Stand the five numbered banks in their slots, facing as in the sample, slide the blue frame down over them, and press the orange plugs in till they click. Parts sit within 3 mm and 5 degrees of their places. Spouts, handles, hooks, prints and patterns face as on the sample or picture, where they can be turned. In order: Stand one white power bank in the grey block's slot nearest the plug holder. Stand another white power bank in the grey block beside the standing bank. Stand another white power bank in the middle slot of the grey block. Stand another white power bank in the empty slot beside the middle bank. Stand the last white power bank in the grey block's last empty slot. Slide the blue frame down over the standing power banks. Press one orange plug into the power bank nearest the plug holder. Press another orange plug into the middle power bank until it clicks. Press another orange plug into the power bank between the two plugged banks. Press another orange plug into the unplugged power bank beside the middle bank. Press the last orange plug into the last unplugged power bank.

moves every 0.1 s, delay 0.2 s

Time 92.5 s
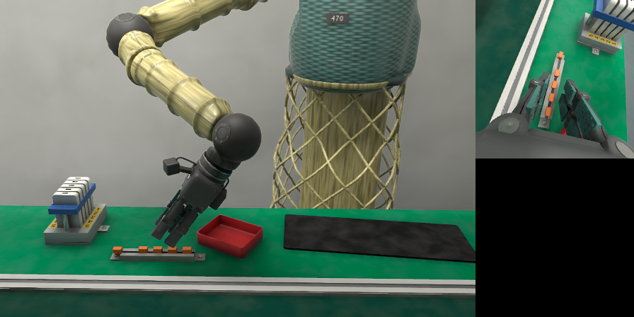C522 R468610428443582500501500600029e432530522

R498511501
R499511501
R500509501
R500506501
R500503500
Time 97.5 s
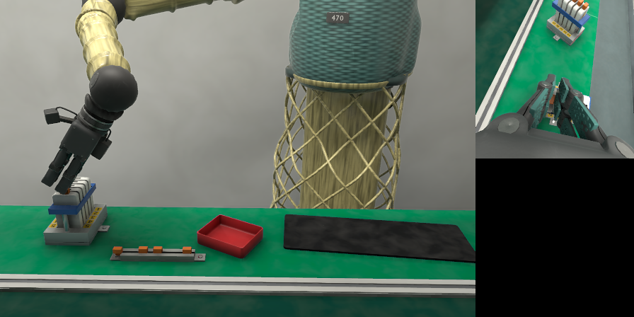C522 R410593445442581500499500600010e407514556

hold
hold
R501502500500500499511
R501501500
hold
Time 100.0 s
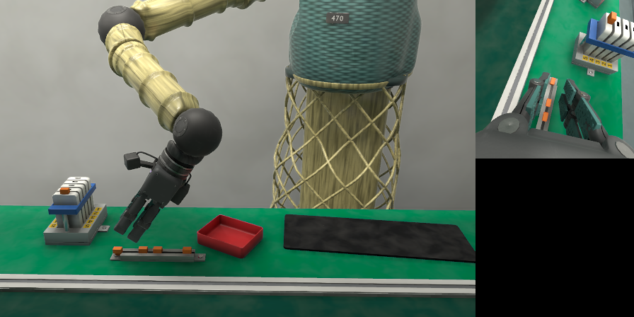C522 R451609428442582501501500600029e426527528

hold
hold
hold
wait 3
R501504501500499500492
R501509502
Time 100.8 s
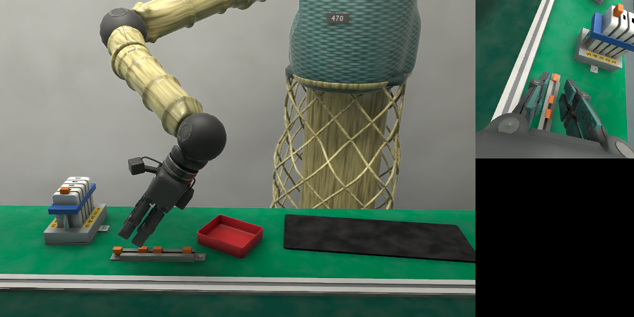C522 R452610428442582500501500600029e427528527

R500512502501499500500
R500511501
R500508500
R500506500
hold
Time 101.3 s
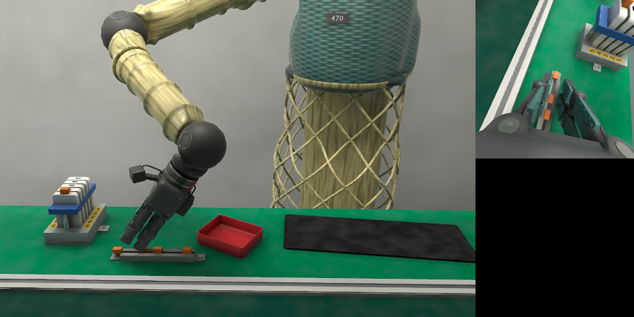C522 R452615428442582500499499600021e428530527

hold
R500500500500500500479
hold
hold
R501499500
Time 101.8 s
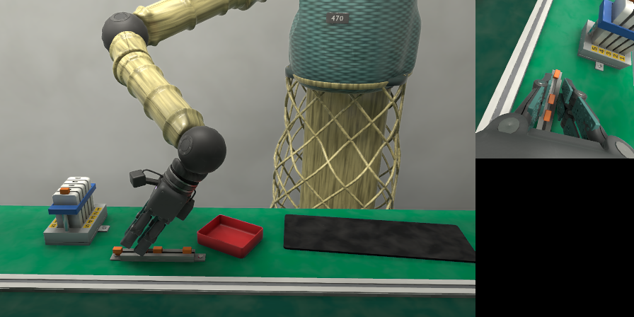C522 R452617428443582500499499600010e428530527

hold
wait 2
R500493500
R500484500e496496503
R498471502
R494462506
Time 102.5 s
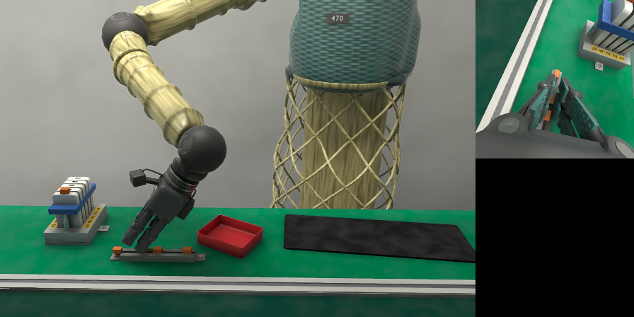C522 R452614428442582500499499600010e427529528

R485459513
R476463522500500500500
R470469527
R467474530
R468479529e479488536
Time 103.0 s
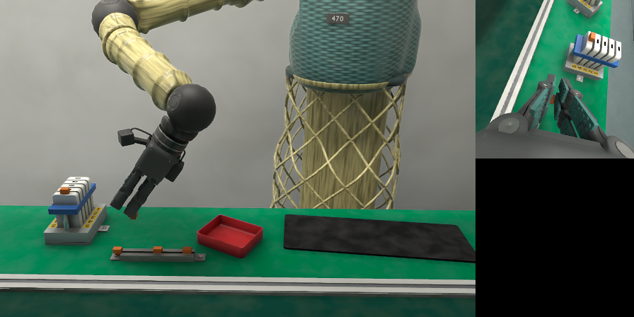C522 R444595436443582499499500600010e416518539

R471484526e483493533
R476492521e487494527
R481497517
R487500511
R493501507
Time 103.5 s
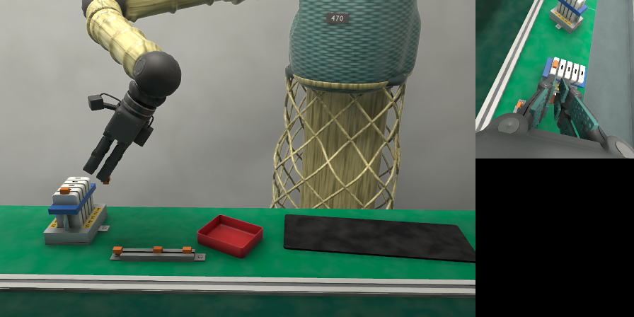C522 R428587450443582500499500600010e407513556

R498500503
hold
hold
hold
hold
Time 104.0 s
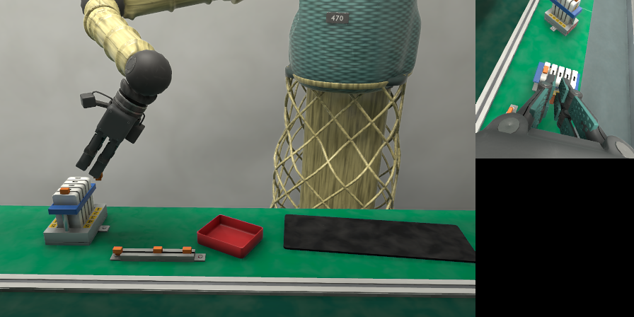C522 R425587452443582500499500600010e406513558

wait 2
R492500501
R482501503
R470502506
R463504507
R473507505
R488509502
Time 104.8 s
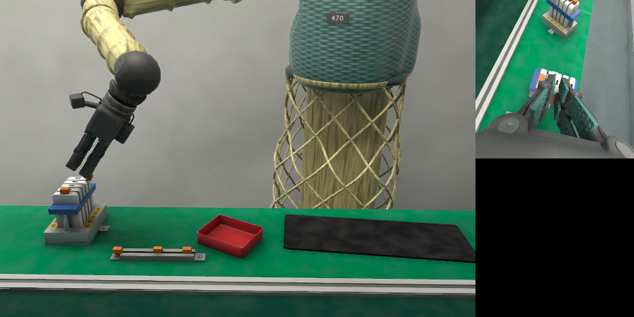C522 R413588454443582500499499600010e404511563

R497510500
R500510500
R501511500
R501512500
R501508500
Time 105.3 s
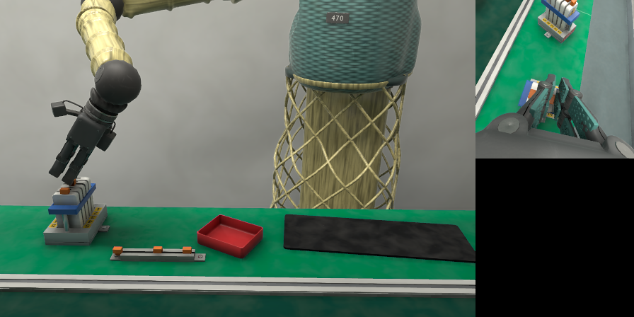C522 R410593455442582500499500600010e404512564

R501505500500500500500e500505502
R500504500
hold
hold
R501502500500500500511
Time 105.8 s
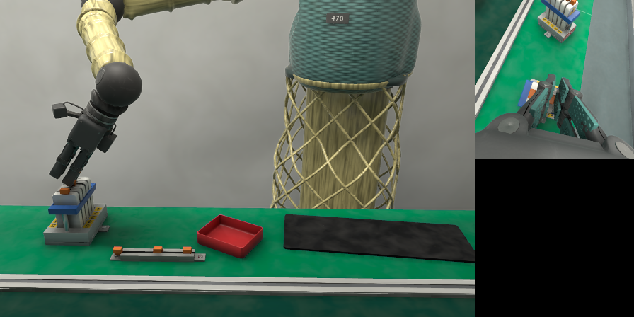C522 R410593455442582500499500600010e404513564

R501501500
hold
hold
hold
hold
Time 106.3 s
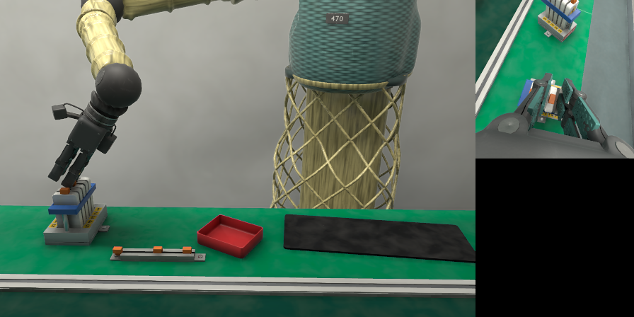C522 R410593455442582500499500600021e404513564

R500493500
R501486500
R503482499500498499500
R506483498501496498500
R510488494502492497500
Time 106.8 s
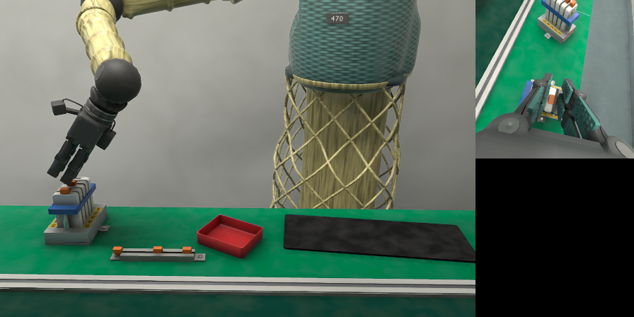C522 R410590455443582500499500600021e403511565

R515495491502488496515
R519500490502485495500
R521503490502483495500
R521505489502482495500
R521506488502482495500e501504499
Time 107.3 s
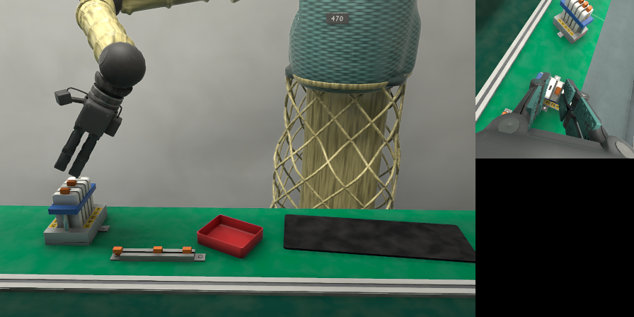C522 R417586451450586491478497597036e403509565

R522507488501483496500
R522509489500483496500
R521509489500482496500
R521509489500482497500
R521510489499482498500
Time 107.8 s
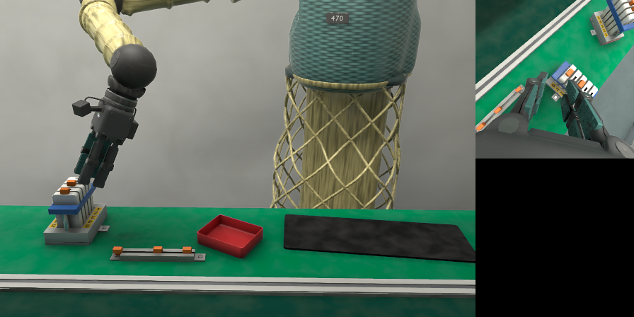C522 R429590445462590479447497585036e403510564

R521510489498482498500
R521509489498482499500
R521510489498481499500e501507500
R521511488497482499500
R521511489496482500500
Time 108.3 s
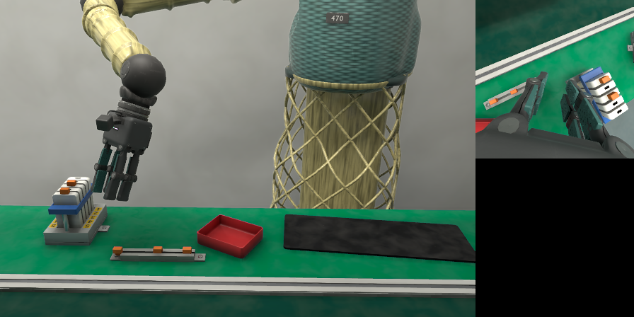C522 R441596438474590466421501561036e404512563

R521511489496482501500
R521511489496483501500
R521512489496483501500
R520514490495483502500
R518514490495484502500
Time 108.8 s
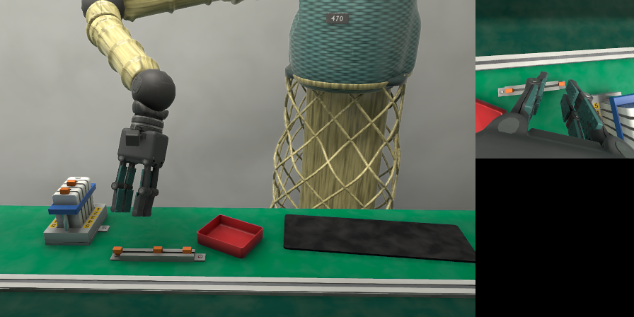C522 R452602432487587453405503531036e406515560

R516512491495486502500
R514510493496490502500e503510498
R511509495497492501500
R507506497498494501500
R504503498498497501500
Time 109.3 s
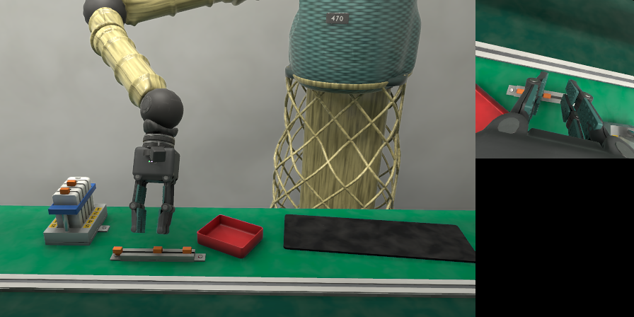C522 R461609427497583444400500506036e407519558

R503501499499499500500
R501500500
hold
hold
hold
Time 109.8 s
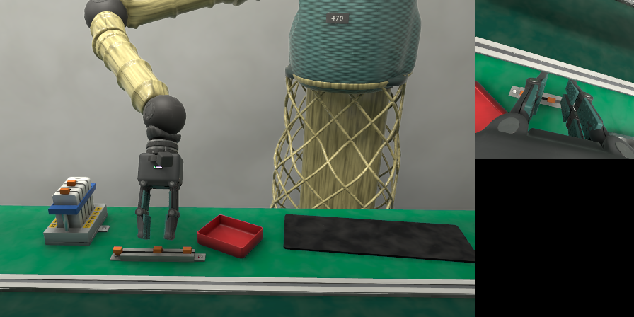C522 R463610427499582443400500501036e408520558

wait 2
R499504500500499500492
R498509501500498500500
R499511501
R499511500
R500509500
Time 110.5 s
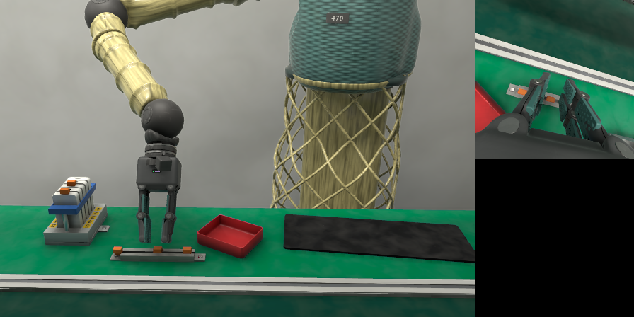C522 R462614427500582443400500499028e408521558

R500506500
hold
hold
R501499500500500500481
hold
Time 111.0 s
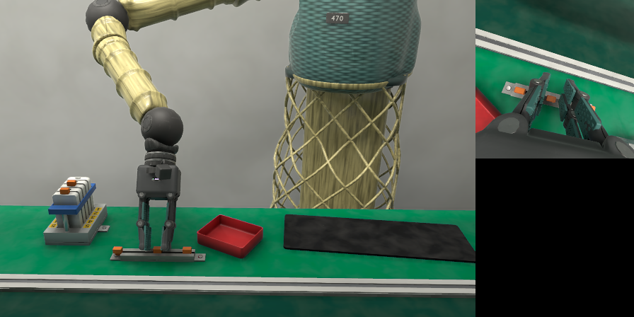C522 R462617427500582443400500499028e408522558

hold
hold
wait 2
R500492500
R500483500
R496471502
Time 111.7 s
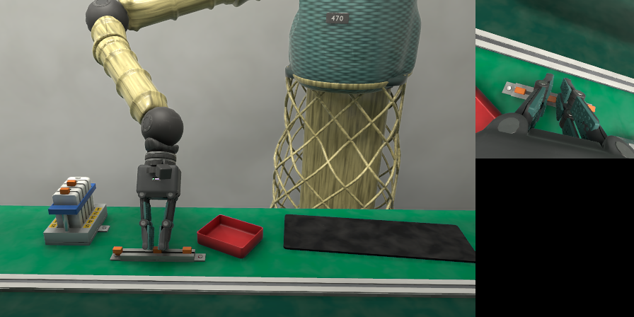C522 R462615427500582443400500499017e408522558

R490464504
R478462508e489480521
R465467513
R457473517
R453477518
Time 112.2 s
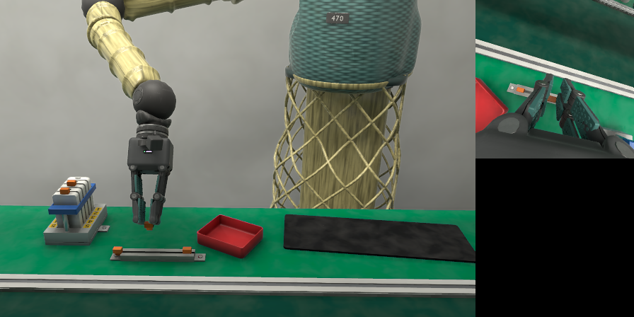C522 R452598431500582443400500500017e403511567

R452481518
R452483518e493490532
R456486517
R460491516
R467495512
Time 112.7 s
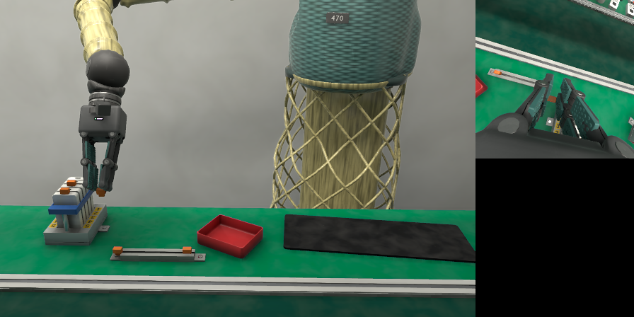C522 R428588439500582443400500500017e398503585

R475499509
R483500506
R490501504
R496500502
hold
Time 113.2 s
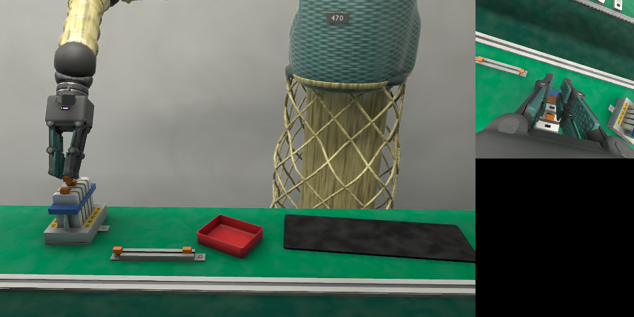C522 R413586445500582443400500500017e397501592

hold
hold
hold
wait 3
R500503505
R500506509
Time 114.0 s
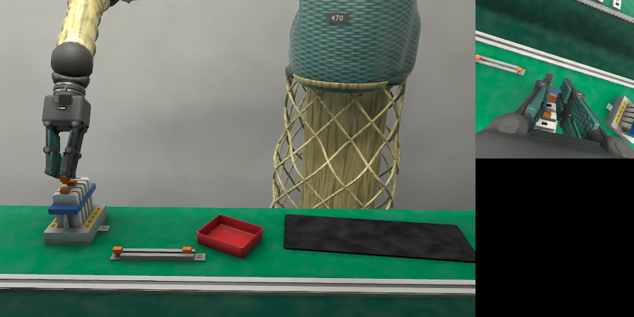C522 R412587445500582443400500500017e397501592

R500509508499499500500
R500510505
R500510502
R500509501
R500511501
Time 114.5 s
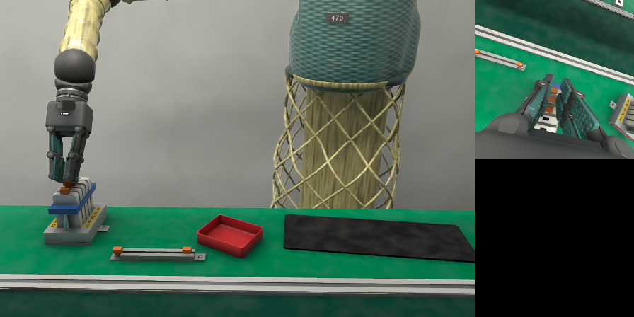C522 R412591448501581442400500499017e397502594

R501511500
R501507500
R501504500501500500500
R500503500
hold
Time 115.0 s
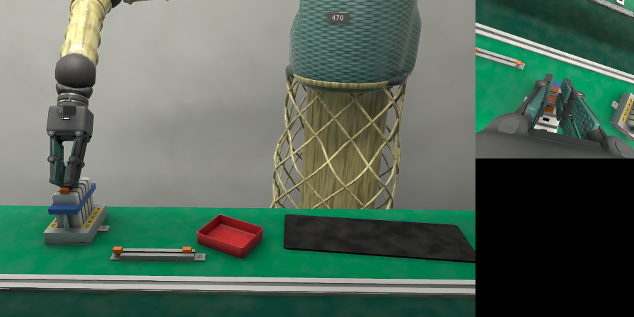C522 R412593448501582442400500499017e397502594

hold
R501502500500500500511
R501501500
hold
hold
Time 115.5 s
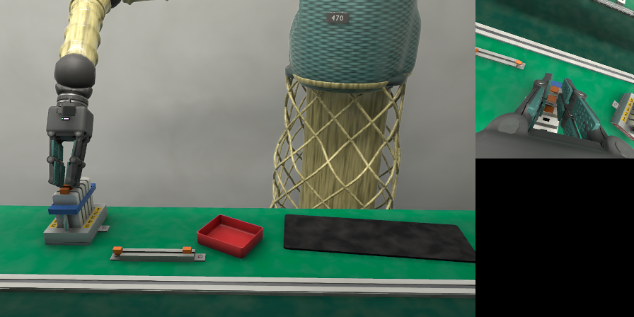C522 R412594448501582442400500499028e397503593

hold
hold
R500493500e500502502
R501486500
R505481499
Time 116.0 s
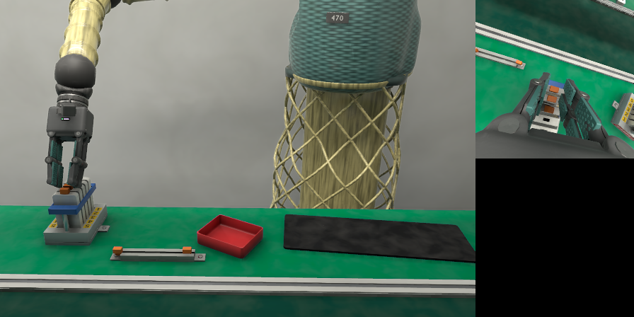C522 R412592448501582443400500499028e397503594

R512481496
R525489491
R538498486500501500508
R545506484
R548511484e504510473
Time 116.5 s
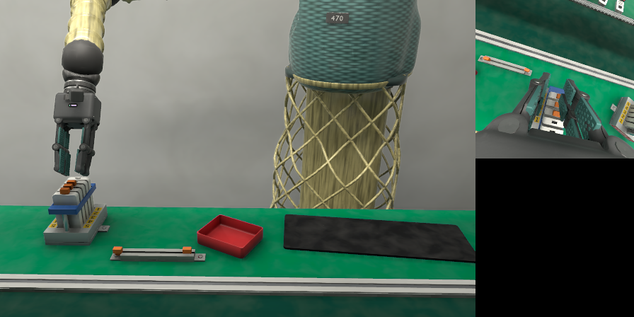C522 R425586444500582442400500500035e397501591

R547515484e506515470
R548517484e507516469
R547518484500501500500e508516469
R546519485e510516467
R546519484e512518466
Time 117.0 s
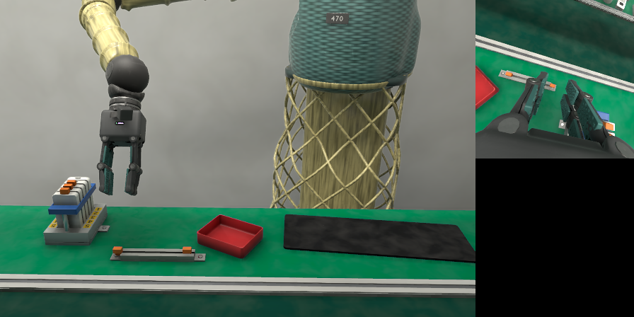C522 R451595436500582443400500501036e401509574

R545521485e513519467
R540521487e513518471
R533521490e513518475
R526517492e511516481
R520514494
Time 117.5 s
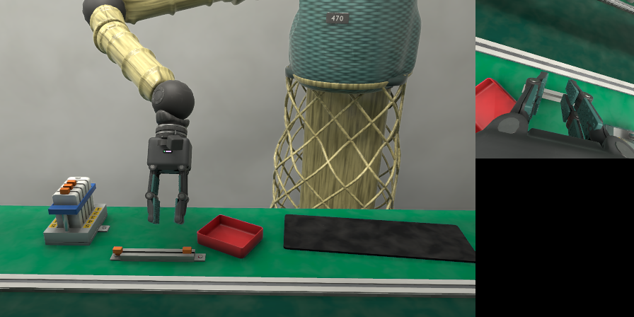C522 R472607429500582443400500501036e408518557

R513509495
R508506498
hold
R501500500
hold
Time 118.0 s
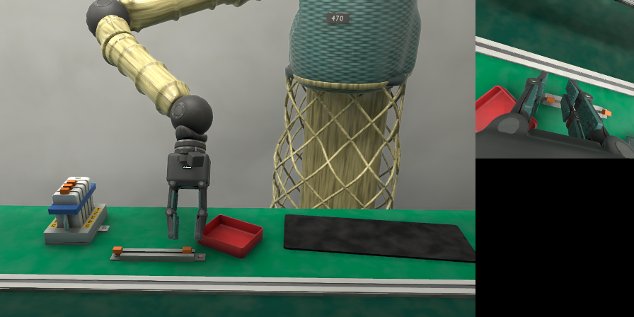C522 R477610427500582443400500501036e411522552

R501500500
hold
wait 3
R499504500500500500492
R498509500
R499512501500499501500
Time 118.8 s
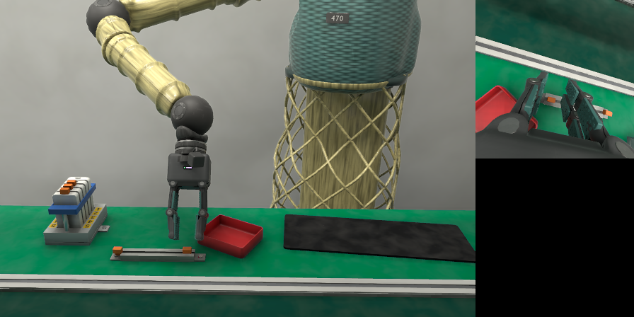C522 R477611427500582443400500500036e411523552

R500511500
R500508500
R500505500
R500503500
hold
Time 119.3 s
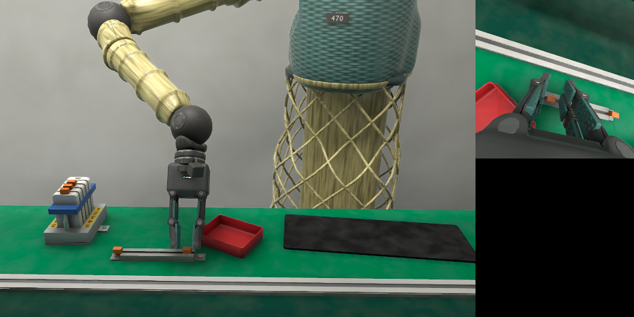C522 R477616427500582442400499500028e411525552

hold
R501500500500500500481
hold
hold
R500499500
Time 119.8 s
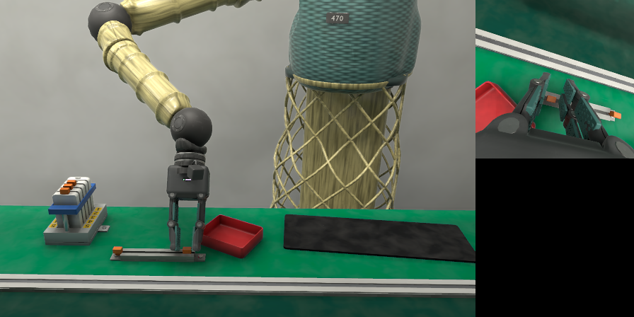C522 R477617427500582442400499500020e412525552

hold
hold
hold
R500493500
R500485501
R498475502
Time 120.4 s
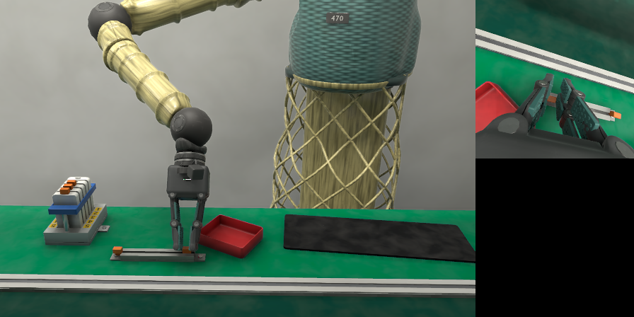C522 R476616427500582442400499500017e411524552

R493468503e492484509
R481467508e488481519
R469470513e485478527
R461475517e485479532
R457480518e486482535
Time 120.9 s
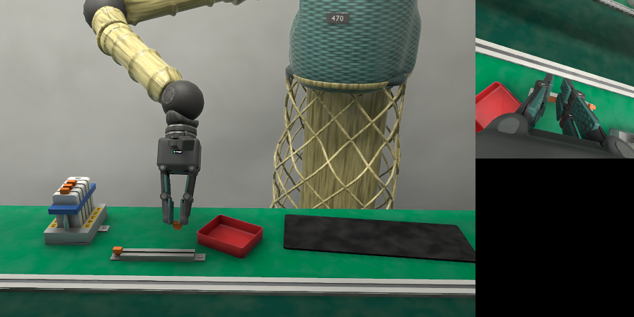C522 R466598432500582442400499500017e406515560

R456483519e487484538
R455485520e489485537
R455486519e491486535
R454487519e493488534
R455489520
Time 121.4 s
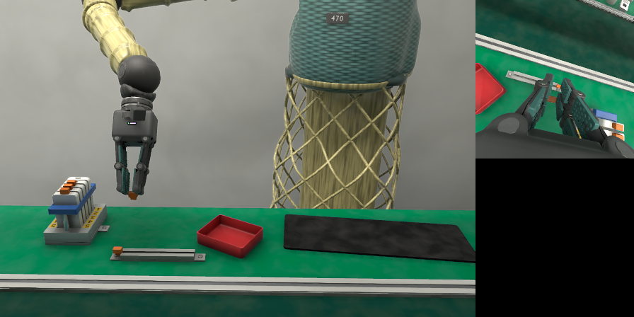C522 R443591441500582442400499500017e399506580

R456490519
R459493518
R465496516
R471499512
R478500509
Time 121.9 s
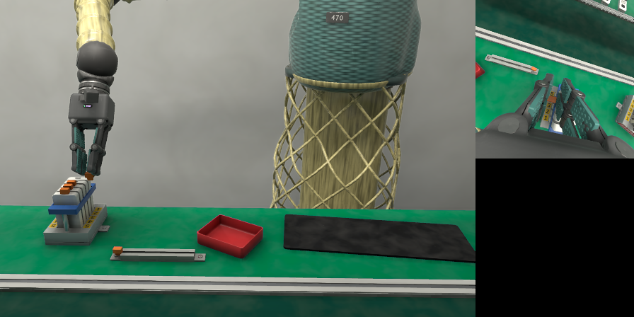C522 R418586452500582442400499500017e397500596

R485501507
R492500504500500500500
R497500501
R500500500
hold
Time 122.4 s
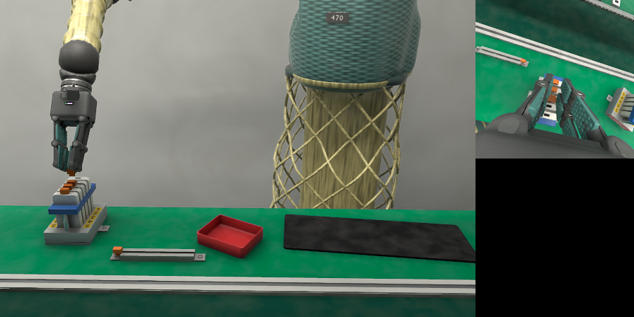C522 R412587454500582442400500500017e397500600

hold
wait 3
R500502505e500504507
R500506510
R500509509500499499500
R500510505
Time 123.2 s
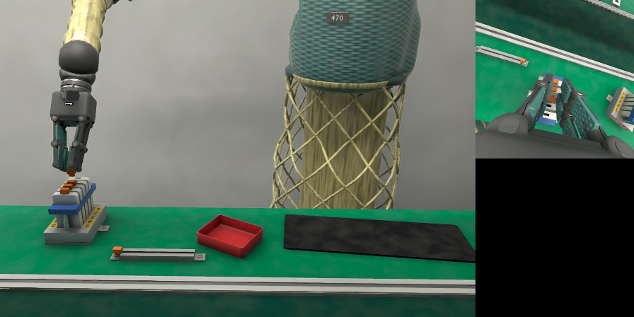C522 R412588456500582443400499500017e397501602

R500510502
R500509500
R501510500
R501511500
R501506501
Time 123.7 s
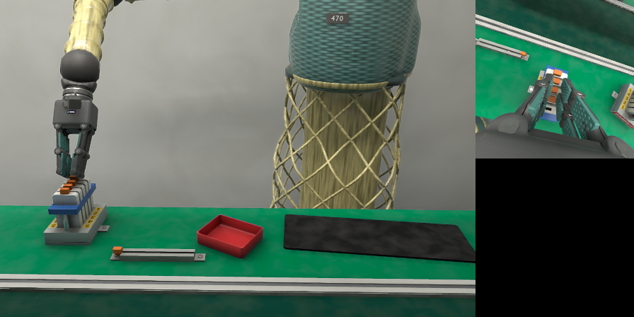C522 R412593458501582443400500499017e397502602

R501503500
R500502500
hold
R501502500
hold
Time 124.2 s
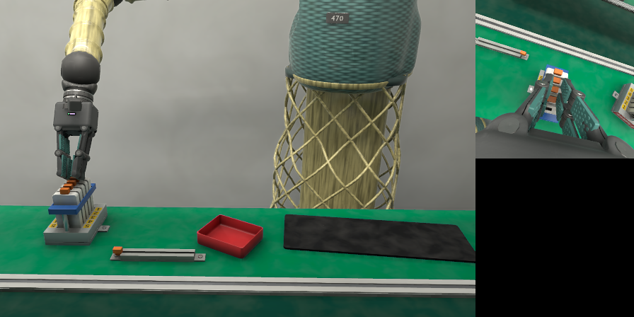C522 R412593458501582443400500499017e397502602

R501502500500500500511
hold
R501500500
hold
hold
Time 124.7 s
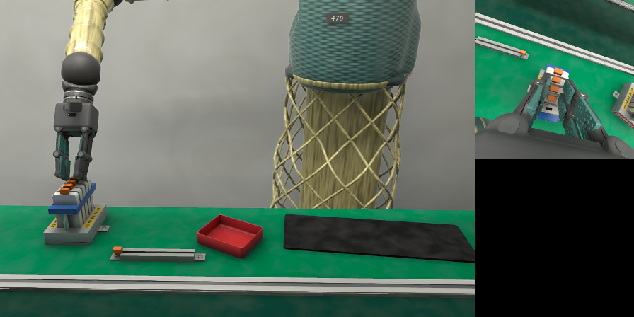C522 R412594458501582443400500499028e397502602

hold
R500492500
R501485500
R506482499
R513484497500501500508
R524493492500503500500
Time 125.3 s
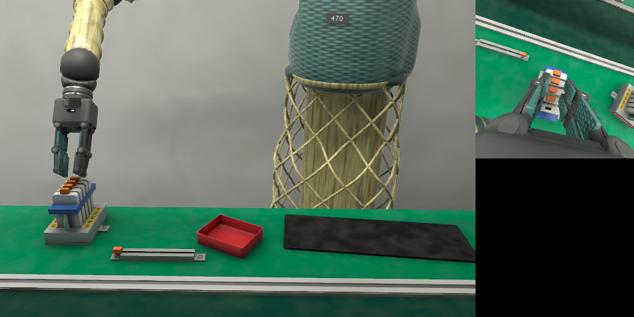C522 R413588458501582443400500499028e397500603

R535505486501504500500e501508478
R538515476501505501500e502513467
R535519467500506501500e505516455
R531522463500506500500
R528524462500505500500
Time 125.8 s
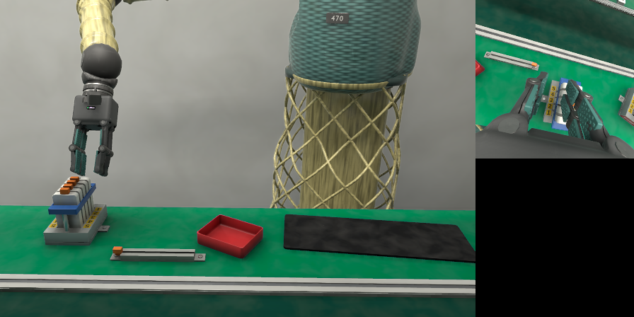C522 R430592447496582443400500507036e398505589

R522526465499504500500
R517527470499504500500
R511524478
R507520484500502501500
R504514490e505512490
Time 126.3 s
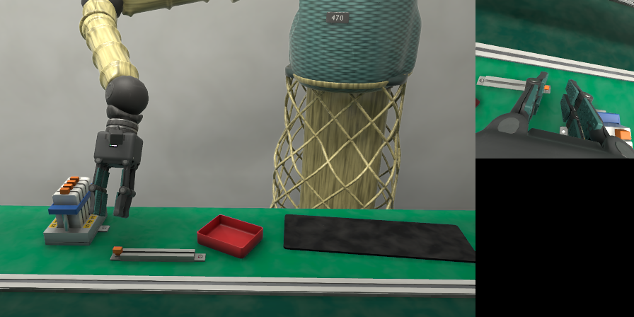C522 R440605431492582443401500514036e403514567

R503508494
R501503498
hold
hold
hold
